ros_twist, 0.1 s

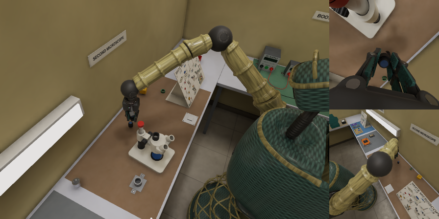R 764 125 173, 7 -10 -99, 91 42 2, 28. Base. Camera 265 689 1020, 32 -61 -72, -84 -53 7

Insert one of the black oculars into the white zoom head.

twist: {linear: {x: -0.216, y: -0.102, z: 0.161}, angular: {x: -0.28, y: -0.18, z: 0.90}}
gripper: {position: 0.015}
cmd_vel: {linear: {x: 0.000, y: 0.000}, angular: {z: 0.00}}
